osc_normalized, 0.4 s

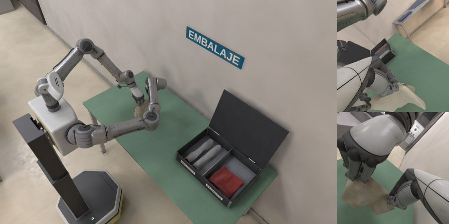R 722 -41 246, 4 0 -100, 0 100 0, 0, tips 17 39 135, 18 55 135, 6 53 136, -11 51 131. L 606 -40 247, 7 0 -100, 0 100 0, 0, tips 17 -42 134, 22 -55 135, 6 -53 136, -11 -52 132. Base. Camera -143 -1110 1603, 47 47 -75, 72 -69 2

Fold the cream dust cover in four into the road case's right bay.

[0.053, -0.203, 0.234, 0.000, 0.000, 0.000, 1.00, 0.000, 0.000, 0.000, 0.000, 0.000, 0.000, 0.000, 0.000, 0.000, 0.000, 0.000, 0.000, 0.055, -0.202, 0.233, 0.000, 0.001, -0.007, 1.00, 0.000, 0.000, 0.000, 0.000, 0.000, 0.000, 0.000, 0.000, 0.000, 0.000, 0.000, 0.000, 0.000, 0.000, 0.000]
